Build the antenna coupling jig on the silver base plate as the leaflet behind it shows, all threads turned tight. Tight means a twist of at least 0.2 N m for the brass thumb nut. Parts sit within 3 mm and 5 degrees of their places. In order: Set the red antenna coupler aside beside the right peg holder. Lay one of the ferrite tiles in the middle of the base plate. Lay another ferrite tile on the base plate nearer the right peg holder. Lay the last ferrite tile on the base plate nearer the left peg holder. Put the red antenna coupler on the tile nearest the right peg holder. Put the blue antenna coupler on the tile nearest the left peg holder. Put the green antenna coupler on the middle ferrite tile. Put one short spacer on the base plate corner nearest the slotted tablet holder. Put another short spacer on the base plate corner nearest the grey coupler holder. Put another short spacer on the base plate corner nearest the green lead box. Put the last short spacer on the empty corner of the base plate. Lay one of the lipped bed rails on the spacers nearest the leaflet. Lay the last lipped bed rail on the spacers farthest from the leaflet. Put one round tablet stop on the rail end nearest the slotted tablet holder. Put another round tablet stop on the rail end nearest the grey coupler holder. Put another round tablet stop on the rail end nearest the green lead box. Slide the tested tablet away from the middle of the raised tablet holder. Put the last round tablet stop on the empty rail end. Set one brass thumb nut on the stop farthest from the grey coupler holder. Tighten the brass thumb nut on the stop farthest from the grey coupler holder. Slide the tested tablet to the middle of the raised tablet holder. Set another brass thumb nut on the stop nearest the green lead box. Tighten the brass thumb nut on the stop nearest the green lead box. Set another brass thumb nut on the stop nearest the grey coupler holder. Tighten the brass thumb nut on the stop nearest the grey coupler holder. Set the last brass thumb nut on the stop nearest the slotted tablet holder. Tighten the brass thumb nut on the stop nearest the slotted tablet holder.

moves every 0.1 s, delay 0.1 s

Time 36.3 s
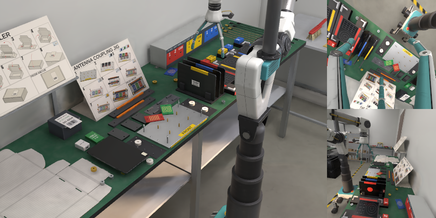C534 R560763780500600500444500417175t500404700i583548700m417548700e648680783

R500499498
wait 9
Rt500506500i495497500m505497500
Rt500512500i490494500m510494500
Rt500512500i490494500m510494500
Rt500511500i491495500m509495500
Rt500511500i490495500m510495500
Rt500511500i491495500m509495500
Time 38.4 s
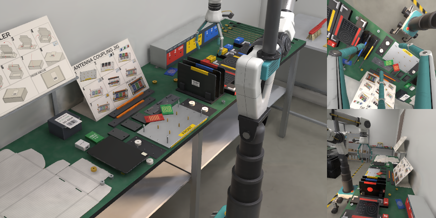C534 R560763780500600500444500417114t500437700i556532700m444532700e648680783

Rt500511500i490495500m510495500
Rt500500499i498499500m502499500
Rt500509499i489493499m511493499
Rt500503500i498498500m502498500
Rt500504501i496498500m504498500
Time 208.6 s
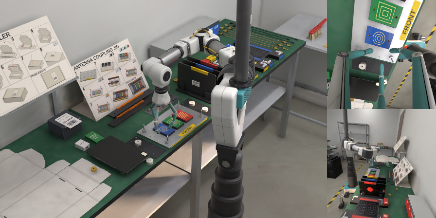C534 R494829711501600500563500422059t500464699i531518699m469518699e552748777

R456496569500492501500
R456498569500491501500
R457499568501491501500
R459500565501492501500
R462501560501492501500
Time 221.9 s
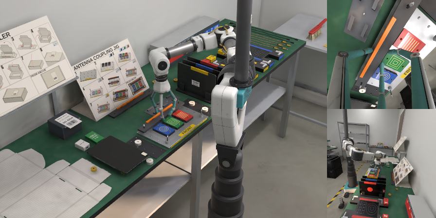C534 R500838743505600495578493438057t500460700i528517699m472517699e576750781

Rt500501500
R500497499
R499490500
R495482503t500503500i497499500m503498500e501492501
R486476512t500503499i496498499m504498499
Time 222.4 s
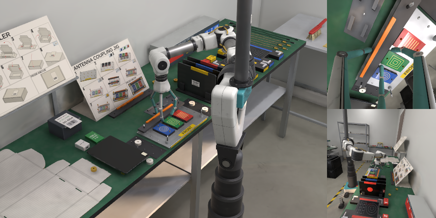C534 R499837743505600495578493438067t500459700i535520700m466520700e576749781

R475475523501500501500t500509498i489494498m511494498
R462479536t500502500i498498500m502498500
R453484546502500502500i502501501m498501501
R446490553502500503500
R445495555503500503500
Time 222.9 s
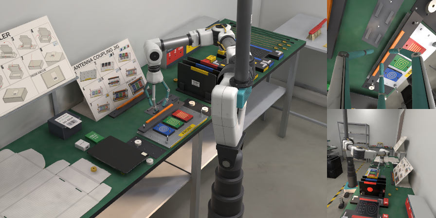C534 R489829754505600496578494438056t500464699i529517699m471517699e570747781

R447498552e463499492
R452499548503500503500
R459500540
R467502533
R476502524502500502500
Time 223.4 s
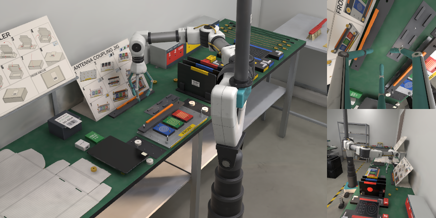C534 R468828775502600498578498438059t500464699i531518700m469518700e555747778

R483503517
R489502510
R493503506
R496503503
R498503501
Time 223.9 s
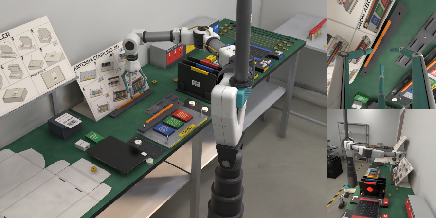C534 R460830783500600500579500438059t500464699i531518700m469518700e548748775

hold
hold
hold
hold
R501505498
R502513498
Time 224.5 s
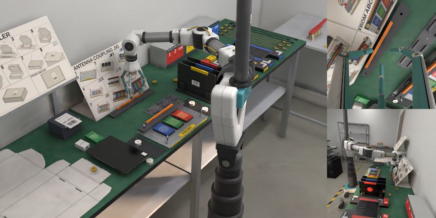C534 R459831784500600500579500438059t500464699i531518700m469518700e548748775

R502522498
R501525498
R501525498
R501522498501501500500
R501517499
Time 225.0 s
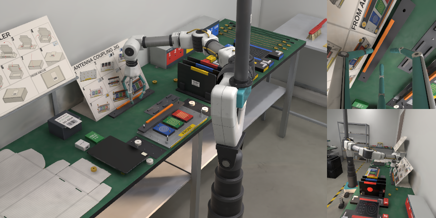C534 R460839783500600500579500438059t500464699i531518700m469518700e547751775

R501512499
hold
R501502499
hold
Ri498498500m503498500
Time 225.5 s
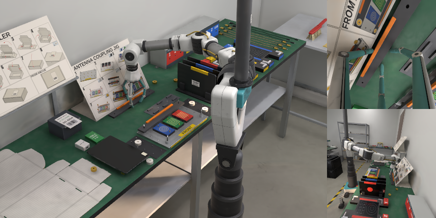C534 R460844783500600501578501437058t500465699i531518700m469518700e547754774

Rt500499501i496497500m505497500
Ri496497500
Rt500502500i498499499m502499499
Rt500508498i491495497m509494497
Rt500514497i483491495m517490495
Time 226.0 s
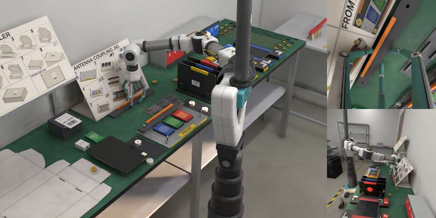C534 R460844783500600501578501437052t500466699i528516699m473516699e547754774

Rt500517496i482489495m519488494
Rt500520496i486488496m515487495
Rt500517496i493488497m507488497
Rt500515497i498490499m502489499
Rt500513498i502491500m499490500
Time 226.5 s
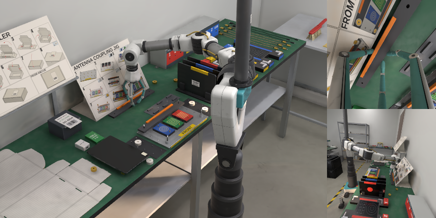C534 R460845783500600501578500437040t500467699i518514697m483514698e547754774

Rt500511498i503492500m497491500
Rt500510498i504493500m496492500
R500496499t500509499i505495500m495494500
R500490499t500509499
R501481498i504494500m496494500
R503470496t500511498i502494500m497493500
R507465492500497501500i502493500
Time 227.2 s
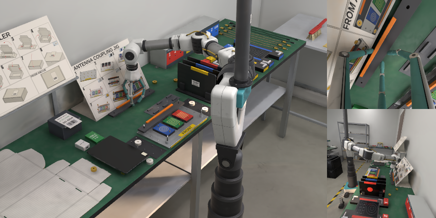C534 R460843784500600501578500437043t500465700i521514698m480514698e547753775

R511467489500493500500
R514472486500485500500
R518477482500476500500
R521481479500468500500
R525484476499464500500t500510498i503495500m497495500
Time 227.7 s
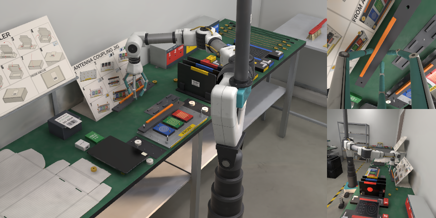C534 R465830779500600501588501453043t500465700i521514698m480513699e555747778

R527487475499462499500
R528490474499461499500e523494506
R528492473500460500500m497495500
R528494473500460500500
R528495472500460500500
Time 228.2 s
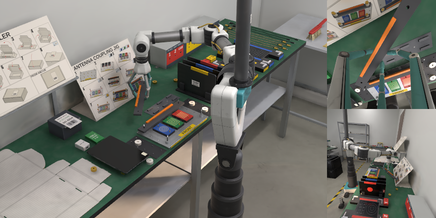C534 R475826769499600500600500505043t500465700i521514699m480514699e565745780

R528496473500461499500
R528497473500461499500
R528498473500461500500
R529498473499461500500
R529498473499461500500
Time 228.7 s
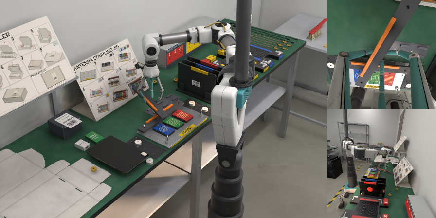C534 R485825759500600501585500553043t500465699i521514699m480514699e571745781

R529498473499461499500
R528498473500460499500
R528498473500460499500e517497501
R528498473500460500500e519497501
R528498473500461500500e519497501
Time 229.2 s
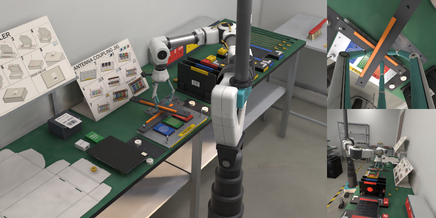C534 R497825748500600500543500590043t500465699i521514699m480514699e579745782

R528499473500461500500e517500500
R528499473500461499500e517499501
R528500473499461499500
R528499473499461499500
R528500473499460500500
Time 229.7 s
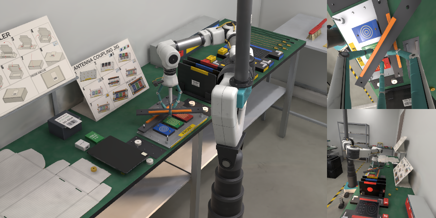C534 R508825738500600500489500599043t500465699i521514699m480514699e584744782

R528500473500461500500
R528501473500461500500
R525501476500465499500
R521502480500470499500
R516502484500478499500
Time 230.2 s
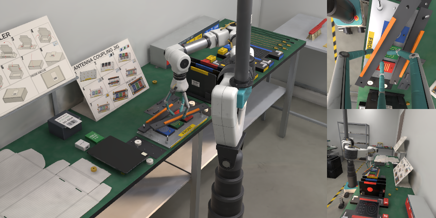C534 R519826727500600500438500579043t500465699i521514699m480514699e588745781

R512503488499485500500
R508503492499491500500
R504503495
R502502497500498500500
hold
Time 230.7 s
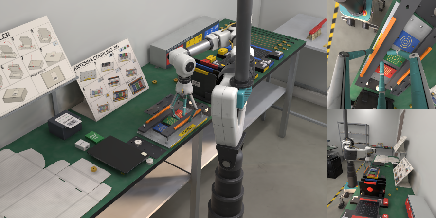C534 R524828723500600499422500563043t500465699i521514699m480514699e590745781

hold
hold
hold
R500499499501500501500
R500500498502499501500
R500500498502499502500
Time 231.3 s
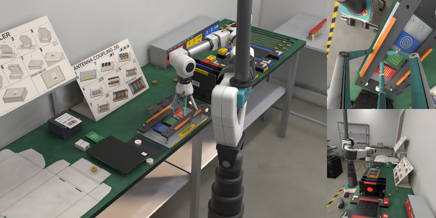C534 R524829723500600500422500562043t500465699i521514699m480514699e589746781

R499501497502499502500
R499501498
R500502498
R500502499
hold
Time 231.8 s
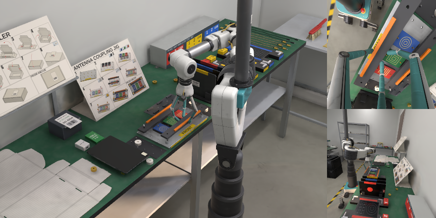C534 R523830723498600502421497562043t500465699i521514699m480514699e589746781

R501501498
hold
R500501497
R499501498
R499501499
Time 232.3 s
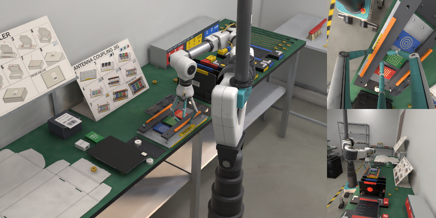C534 R523831723498600502421497562043t500466699i521514699m479514699e589746781

R500501499
hold
hold
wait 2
R500501499
R500502500
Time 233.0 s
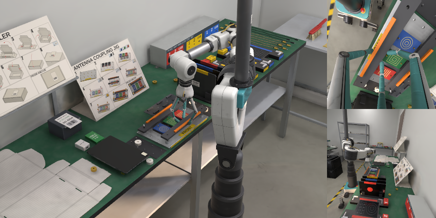C534 R523831723498600502421497562043t500466699i521514699m479514699e589746781

R500503498
R501501496
R500500495
R500501496
R501501498m499493499
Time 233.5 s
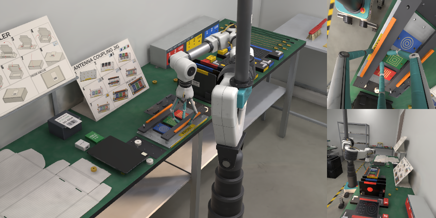C534 R523832723498600502421497562044t500466699i521515698m479514699e588747781

R502501499t500510498i503493500
R500501499m500492499
R498501498t500511498i502492499e501496500
R498501498t500512498m500492499e501497500
R499501498i501491500m501491499
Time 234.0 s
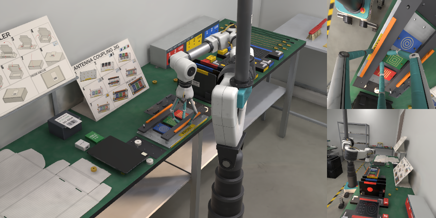C534 R523832723498600502421497561043t500466699i521514698m479514698e588747781

R500502498t500514497i501491499
R500499499i501490499m502490498
R499499498i501491499
hold
hold
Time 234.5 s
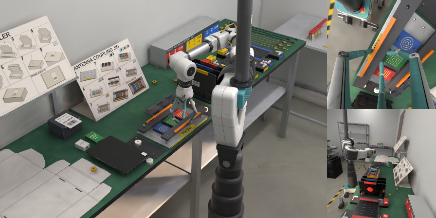C534 R523832723498600502421497561043t500465699i520513698m479513698e588746781

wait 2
Rt500515497m502491499
R500500498501500501500t500517496i500489499m504489498
R501501498
R500501498
R498501497m503489498
R496501497
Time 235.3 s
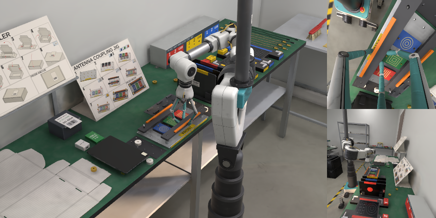C534 R523832723497600503421496561042t500466699i520513698m479513698e588746781

hold
R497502498
R499502499i501489499m505489498
R500502499t500519497
R500502497t500519496
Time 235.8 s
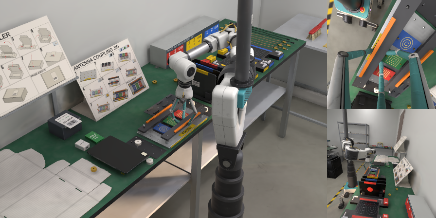C534 R523833723497600502421496561042t500465699i520512698m479512698e587746781

R500502495
R500503495
hold
R500498498500500500500
Rt500517497i501490499
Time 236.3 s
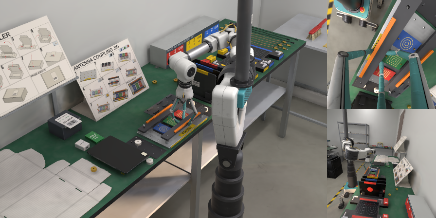C534 R523833723497600503421496561042t500465698i519513698m479513698e587746781

hold
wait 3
R500500498
R500500499i501490499m504490498
R499501500t500517497
R499501499
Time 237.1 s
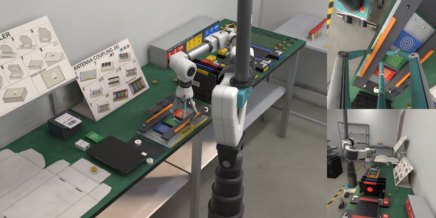C534 R523832723497600503421496561042t500465699i520513698m479512698e587746781

R500501496
R500501494i501491499m503491498
hold
R500502495
R501502497
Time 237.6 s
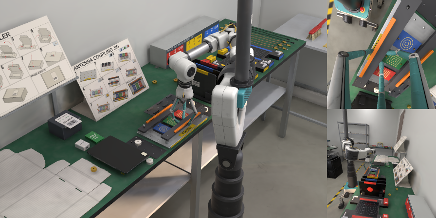C534 R523833723497600503421496561042t500466699i519513698m479513698e587746781

R502502499
R500502499
R497502498
R496503498
Rm504489498
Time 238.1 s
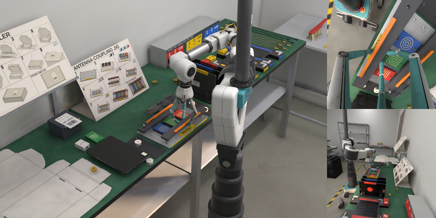C534 R523833723497600503421496561042t500465699i520513698m479513698e587746781

R500499499500500500500t499517497i501489499m505489498
hold
hold
hold
hold
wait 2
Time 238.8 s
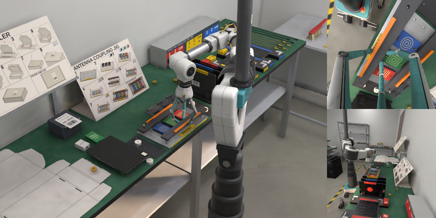C534 R523832723498600502421497561042t500465699i520513698m479512698e587746781

R501500498
R503501498
R501502497500500501500i501491499m503490498
R499502497
R496502497
hold
R498502497
